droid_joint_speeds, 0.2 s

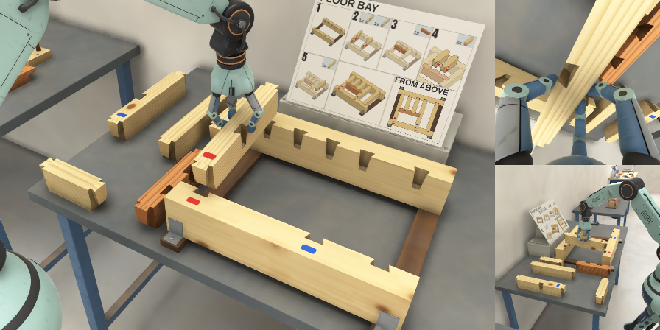R joints 45 31 85 7 54 -118, 405 -398 207, 6 -4 -100, 35 94 -2, 39, tips 0 -42 147, 14 14 143, -14 15 143. Torso joints 281. Base. Camera -505 -552 823, 77 10 -62, 16 -99 3

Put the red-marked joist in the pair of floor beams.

[-0.09, 0.17, -0.18, -0.16, 0.16, 0.21, 0.83, 0.000, 0.000, 0.000, 0.000, 0.000, 0.000, 0.000, 0.000, 0.000, 0.000, 0.000, 0.000, 0.00]
